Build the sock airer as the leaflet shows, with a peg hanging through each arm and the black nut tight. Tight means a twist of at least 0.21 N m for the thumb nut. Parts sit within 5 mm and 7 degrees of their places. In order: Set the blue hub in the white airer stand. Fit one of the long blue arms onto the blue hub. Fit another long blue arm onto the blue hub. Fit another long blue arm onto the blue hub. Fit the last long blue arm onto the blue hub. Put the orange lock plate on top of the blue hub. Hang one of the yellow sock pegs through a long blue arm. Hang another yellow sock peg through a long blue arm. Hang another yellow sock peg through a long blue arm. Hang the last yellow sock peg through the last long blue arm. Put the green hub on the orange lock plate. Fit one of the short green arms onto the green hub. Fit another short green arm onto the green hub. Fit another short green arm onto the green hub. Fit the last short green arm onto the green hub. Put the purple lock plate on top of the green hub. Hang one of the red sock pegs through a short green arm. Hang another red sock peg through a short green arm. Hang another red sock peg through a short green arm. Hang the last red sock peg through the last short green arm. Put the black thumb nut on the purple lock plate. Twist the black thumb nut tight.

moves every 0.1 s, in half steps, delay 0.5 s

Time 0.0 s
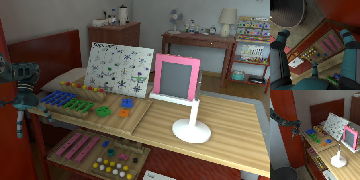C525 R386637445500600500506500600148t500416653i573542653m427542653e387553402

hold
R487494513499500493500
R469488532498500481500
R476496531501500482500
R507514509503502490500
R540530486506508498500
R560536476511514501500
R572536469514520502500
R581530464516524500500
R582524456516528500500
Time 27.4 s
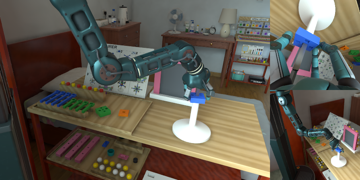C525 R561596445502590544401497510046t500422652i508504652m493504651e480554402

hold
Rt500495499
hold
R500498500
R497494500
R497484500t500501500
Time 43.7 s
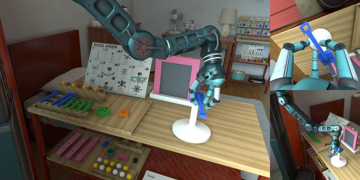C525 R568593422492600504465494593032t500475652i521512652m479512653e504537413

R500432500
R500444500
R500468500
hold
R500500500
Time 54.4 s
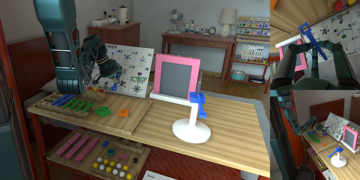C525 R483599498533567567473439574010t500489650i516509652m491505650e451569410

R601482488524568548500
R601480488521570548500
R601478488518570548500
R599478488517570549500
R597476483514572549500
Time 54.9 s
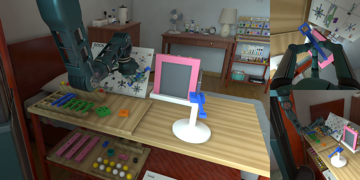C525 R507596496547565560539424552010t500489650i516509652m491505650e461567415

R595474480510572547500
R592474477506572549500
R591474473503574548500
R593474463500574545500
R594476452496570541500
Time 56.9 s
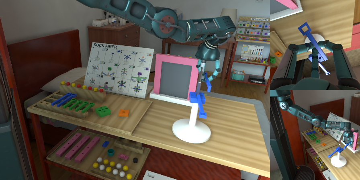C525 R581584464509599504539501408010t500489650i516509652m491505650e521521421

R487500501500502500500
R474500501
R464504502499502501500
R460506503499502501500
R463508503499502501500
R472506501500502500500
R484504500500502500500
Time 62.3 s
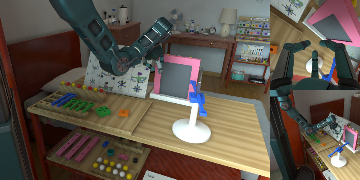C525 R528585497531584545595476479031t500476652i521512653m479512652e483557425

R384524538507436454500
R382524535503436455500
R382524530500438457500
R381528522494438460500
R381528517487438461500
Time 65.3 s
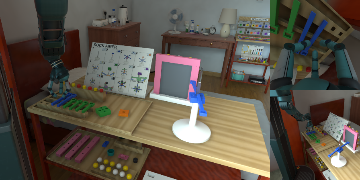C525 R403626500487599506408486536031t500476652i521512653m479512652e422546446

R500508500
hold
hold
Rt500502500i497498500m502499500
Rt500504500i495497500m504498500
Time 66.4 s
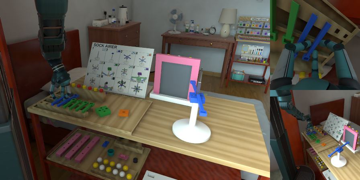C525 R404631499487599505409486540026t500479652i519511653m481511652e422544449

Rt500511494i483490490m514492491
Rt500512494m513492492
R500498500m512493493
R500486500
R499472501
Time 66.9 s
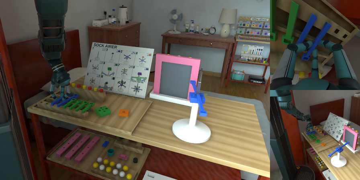C525 R404630499487599505409486540020t500483653i517510653m485509653e422544449

R494452511504504502500i488493493
R489436523510508505500t500513494i490494494
R480428547524522518500i492495496
R478430565539536529500
R493434565549546540500
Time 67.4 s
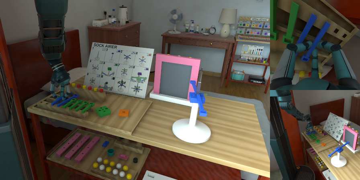C525 R404630499487599505409486540011t500483652i511506650m489506650e422545448

R517438549550550547500m508494495
R547448523548552551500
R568458501546552555500i493495495m508494495
R583466482539552559500i493495495m508494495
R593472469533554562500i493495495m508494495
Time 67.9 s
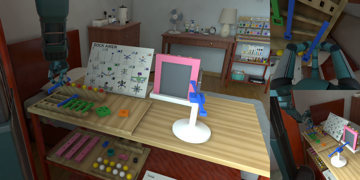C525 R399612511476592530423463551009t500482652i509505649m490505649e426550443

R602476458522556564500i493494495m507493495
R607480448512556564500t500514493i493494496m507493495
R610482446498556564500i493494496m507493495
R610484443483556563500i494494496m507493495
R605486444475556559500i494494496m507493495
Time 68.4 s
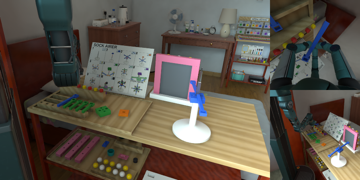C525 R415599514466555576481416552009t500482652i509505649m491505649e442566420

R600488447468558555500i494494496m507493495
R594490449463558552500i494494496m507492495
R589490450460560551500i494494496m506492495
R589490453460562549500i494494496m506492495
R588490454462564544500i494493496m506492495
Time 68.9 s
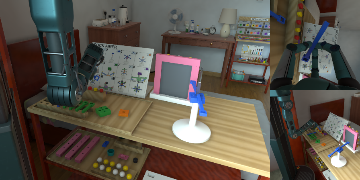C525 R444593500485541590555428542009t500482652i509505649m491505649e449571394

R583492456462566542500t500515493i494493496m506492495
R582494457464568540500i495493496m506491496
R582494457466572540500i495493496m506491496
R580492458469574538500i495493496m506491495
R580492458472574535500i495493496m506491495
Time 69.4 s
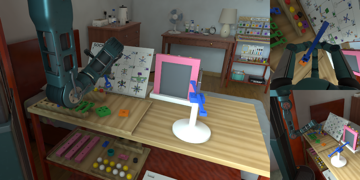C525 R467591487505565576594471518009t500482652i509505649m491505649e449571393

R580494458474576534500i495493496m506491495
R580494458475580533500i495493496m505491495
R582492460478580530500i496493496m505491495
R583492458480582526500i496493496m505491495
R586492458483580523500i496493497m505491496
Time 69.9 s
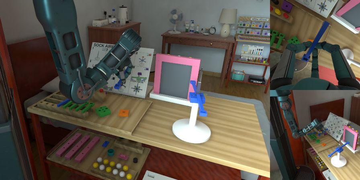C525 R492589473514590541588508453009t500482652i509505649m491505649e456570400

R590492457486574518500i496493497m505491496
R595490459488564513500i496493497m505491495
R583490467491542508500i496493497m505491495
R565490477497520503500i496493497m505490495
R541494485500508500500i496493497m505491496
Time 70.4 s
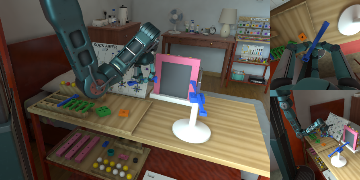C525 R512588462507598516537512408009t500482652i509505649m491505649e468568406

R522496494t500515492i497493497m504491496
R509496498i497493497m504490496
R503498500499500499500i497493497m504490495
Ri497493497m504490495
Ri497493497m504490495
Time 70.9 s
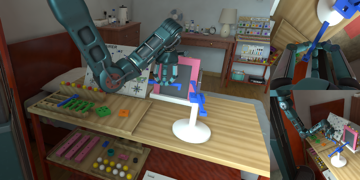C525 R535585452500600505488505401009t500482652i509505650m491505649e481563408

Ri497493497m504490496
Ri497493497m504490496
Ri498493497m504490496
Ri498493497m504490496
R501500499i498493497m504490496
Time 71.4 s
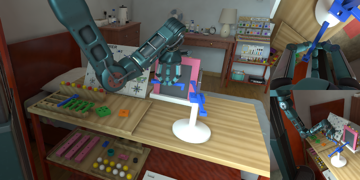C525 R537585452501600505487505401009t500482652i509505650m490506649e483562408

R510502494500502497500t500515492i498493498m504490496
R522502486500502494500i498493498m504490496
R528506480499502493500i498493498m504490496
R531508478499504493500i498493498m504490496
R528508480499504493500i498493498m504490496
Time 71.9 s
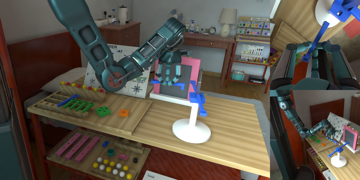C525 R537585452501600505487505401010t500482652i509505649m490506649e483562408

R522508486500502494500i498493498m504490496
R515506492500502494500i498492498m504490496
R507506496i498492497m504490496
R501508499i498492497m504490496
R499510499t500516492i498492497m504490496
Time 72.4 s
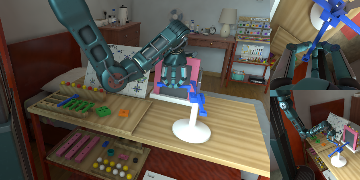C525 R544586447506600504485505401010t500482652i509505650m490506649e484562407

R499508499i499492498m504490496
R500504497i499492498m504490496
R499502496i499492498m504490496
R499500496i499492498m504490496
R499500499i499492498m504490496
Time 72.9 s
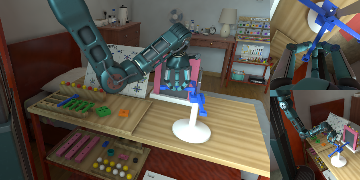C525 R546588446509600504484506401010t500482652i509505650m490506649e484562406

R500502500i499492498m504490496
R501508501i499492498m504490496
R501510501i499492498m504490496
R501508501i499492498m504490496
Ri499492498m504490496
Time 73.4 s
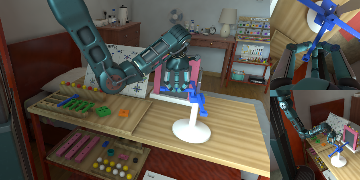C525 R546589445509600504484506401010t500482652i509505650m490506649e483563405

Ri499492498m504490496
Ri499492498m504490496
Ri499492498m504490496
R500506500i499492498m504490496
R500512500i499492498m504490496
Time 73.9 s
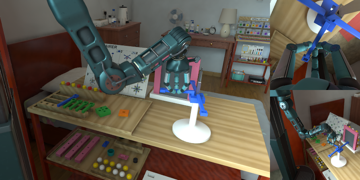C525 R546591445509600504484505401010t500482652i509505650m490506649e482563405

R500512500i499492498m504490496
R500508500i499492498m504490496
Ri499492498m504490496
Ri499492498m504490496
Ri499492498m504490496
Ri499492498m504490496
Rt500512494i498495498m504494497
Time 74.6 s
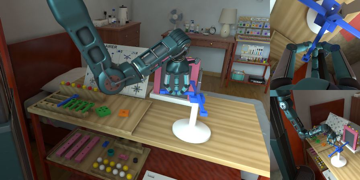C525 R547593445509600504484506401010t500482652i509505650m490506649e482563405

Rt500504498i500498499m501497499
Rt500499500i501500500m499500500
Rt500499500i501501500m499501500
Rt500499500i502501501m498501500
Rt500499499i503502500m498501500
Rt500497499i504503500m496502500
hold
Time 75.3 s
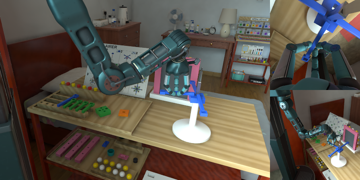C525 R546593445509600504484506401010t500482652i509505650m490506649e482563405

Ri504502501m497502501
Rt500500501i505503502m496502502
R500498500t500500501i505503502m495503502
R500484500i504502502
R496468501i503502501m497502501
R470460511500498500500
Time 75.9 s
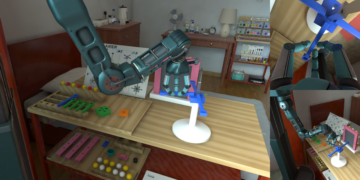C525 R546593445509600504484506401020t500477652i513508650m486508649e482563405

R439458522499494501500
R415470530497488503500
R404484534497484503500
R401496536498480504500
R401502536497476505500
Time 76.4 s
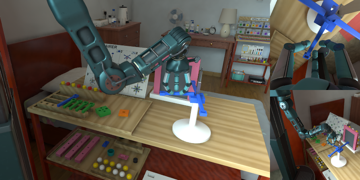C525 R546590445509600504484506401029t500476652i519511652m481511652e483563405

R403508535496472504500
R403514535496472504500
R401518536498472504500
R403522535498472504500
R403528535497470503500
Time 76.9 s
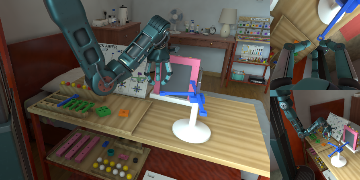C525 R524583453507600503496504400030t500476652i521512652m480512652e474566407

R404532534497470503500
R406534533497470503500
R407538534498468504500
R410540534500468503500
R409542533500468503500
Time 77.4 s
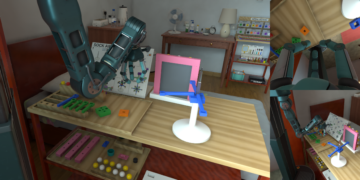C525 R498587463504600501521500402030t500476652i521512652m480512652e462568407

R409544533500466503500
R412546533500466503500
R413546534500466503500
R411546536500466503500
R411546536503466503500
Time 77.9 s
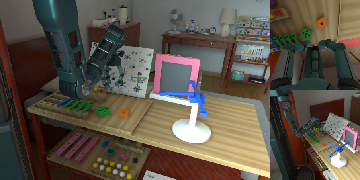C525 R473597472503600499549498413030t500476652i521512652m480512652e454570404

R413546534503464503500
R414544536503464503500
R414542536501466504500
R417538536503472503500
R424532535501478501500
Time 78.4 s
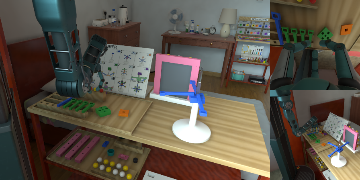C525 R448609481502600498574497432030t500476652i521512652m480512652e451569407

R437524529501486501500
R452518521
R468510512
R483504507501500501500
R493502504
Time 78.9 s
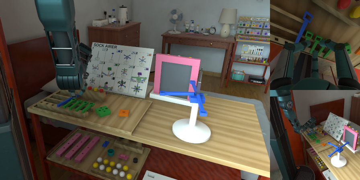C525 R425621490501600500591499458030t500476652i521512652m480512652e447567417

hold
hold
hold
hold
R504500499500504500500
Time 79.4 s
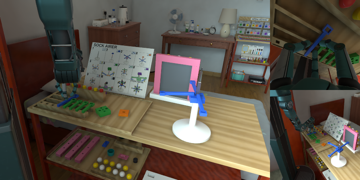C525 R413625495500600500593500464030t500476652i521512652m480512652e443564424

R507500496500510500500
R507500496500514500500
R509500498501514501500
R507500499500510500500
hold
R500500500500502500500
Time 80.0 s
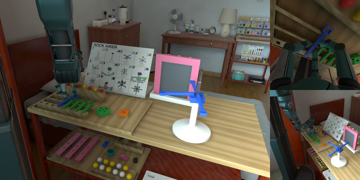C525 R413626495500600500593500462030t500476652i521512652m480512652e443565424

hold
hold
hold
hold
hold
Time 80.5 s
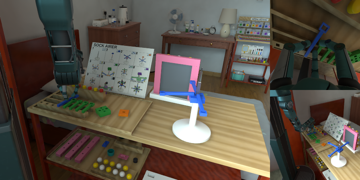C525 R415626495500600500589500454030t500476652i521512652m480512652e443565422

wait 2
R502498506504500499500
R505498512507500496500
R506498510507502496500
R504500507
R501500504501500499500
hold
R500500500
hold
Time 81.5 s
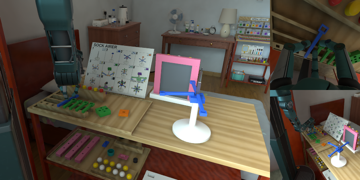C525 R415626496500600503589501454030t500476652i521512652m480512652e443566421

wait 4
R501516499t500505500i496498500m503498500
R500530497
R500528497t500505500i496498500m503498500
R500516500t500505500i496498500m503498500
R500508500t500501500i498499500m501500500
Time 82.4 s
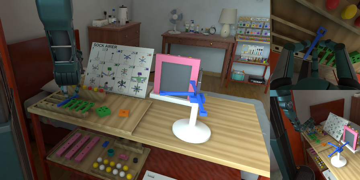C525 R416626497502600505589500454030t500476652i521512652m480512652e443566421

Rt500505497i492495496m506496497
Rt500509495i486492492m512493494
R501504499t500511494i483490490m515491492
R501492499
R503476497t500510495i485491492
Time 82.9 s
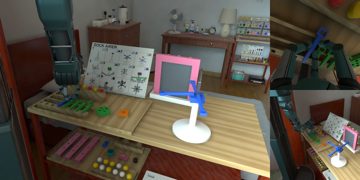C525 R416630497502600505589500453022t500483653i518510653m483510652e443565421

R510454496501502501500t500510496i491495496m508495496
R525438492t500508497i496497498m504498498
R557430487499506499500t500510496i494497497m504498498
R586432480499510496500t500512495i493496496m506497497
R602436476499514496500t500513494i491495495m507496496
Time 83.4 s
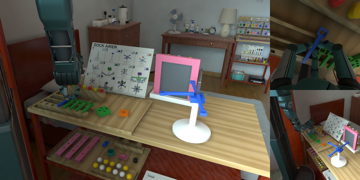C525 R416631497502600505589500454016t500484651i515508651m486508650e443566421

R608442474499518496500i490494494m508495495
R611446477499522493500
R612452478499524493500i491494494
R613454480498524494500
R616458480498524494500
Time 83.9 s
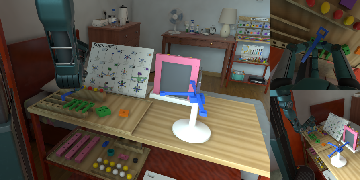C525 R427614494503600506586500450011t500482652i511506650m490506649e447567417

R619458483498524494500
R620460482498524494500
R619462483498524494500
R619464483499524496500
R620466485500526497500
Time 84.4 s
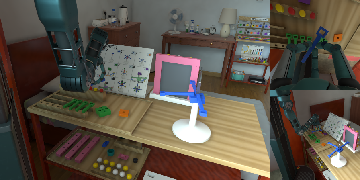C525 R457600487508600504575497434011t500482652i510506649m490506649e453568414

R621468483499526499500t500511495i493496496m506497497
R621470483499524499500t500512494i492495495m508496496
R621470483501524499500t500509496i496497498m504498498
R621472483504526499500
R620476482504526499500t500510496i495497497
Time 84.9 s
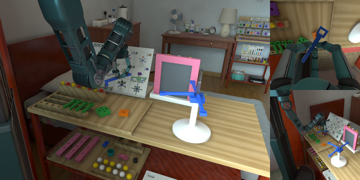C525 R489590482512599501558493419011t500482652i510506649m490506649e464565419

R620478482504526499500t500511495i493496496m506496497
R622480481504526499500t500513494i491495494m508496495
R622484478506526500500m508495495
R620486476507526499500
R619490472507526499500
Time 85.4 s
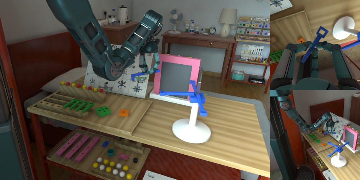C525 R521582478512599499538494408011t500482652i510506650m490506649e481558423

R618494468508526501500
R617500460508524501500
R612508452509522498500
R597518441507520499500
R578526434506514500500
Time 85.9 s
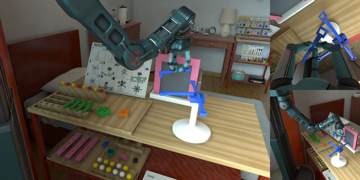C525 R551577473511599500517498401010t500482652i510506649m490506649e499547423

R550526439504508499500
R527524449
R511518464500502497500t500511495i494496497m506497497
R504510480t500509496i496498498m503498498
R499504493
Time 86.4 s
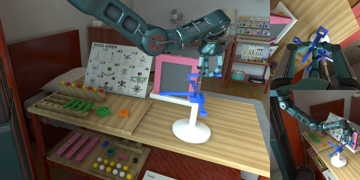C525 R582578462511599505494505400010t500482652i510506649m490506649e516533417

R500502497
hold
hold
hold
hold
